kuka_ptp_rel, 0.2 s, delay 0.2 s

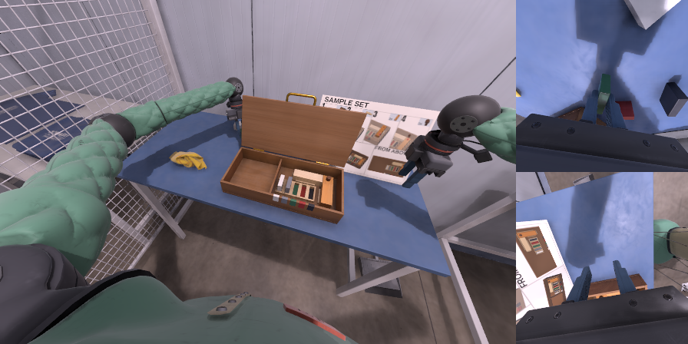R joints 75 74 -71 131 89 -96 153, 566 -364 179, 0 0 -100, -99 11 0, 40. L joints 74 40 -76 80 96 -97 73, 858 249 63, -29 -19 -94, 55 -83 -1, 15. Torso joints 681. Base. Head 12 48. Camera 141 14 588, 65 14 -74, 20 -98 0

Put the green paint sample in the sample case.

R: PTP_REL {A1 0.00, A2 -0.05, A3 -0.01, A4 -0.04, A5 0.00, A6 -0.03, A7 0.01}
L: PTP_REL {A1 1.41, A2 0.15, A3 0.77, A4 -0.83, A5 0.44, A6 -2.19, A7 -1.46}
L: GRIP(0.0)
